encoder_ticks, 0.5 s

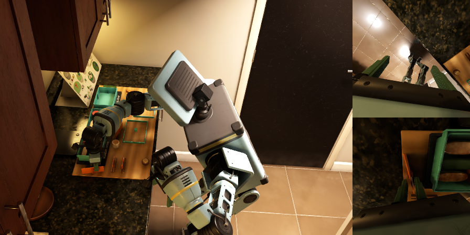R joints 122 -1 -87 51 -88 94 51, 607 13 48, 0 0 -100, 3 -100 0, 19. L joints 145 69 -78 125 121 -113 83, 343 318 208, 0 0 -100, 35 -94 0, 110. Torso joints 391. Base. Camera 518 1207 1446, -17 -72 -67, -98 18 6
3436,2032,1053,2631,1043,3119,2631,19,3699,2834,1156,3466,3421,759,2995,110,391,0,0,2048

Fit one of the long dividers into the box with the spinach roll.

3436,2033,1054,2632,1044,3119,2635,0,3699,2834,1156,3467,3421,759,2995,110,391,0,0,2048
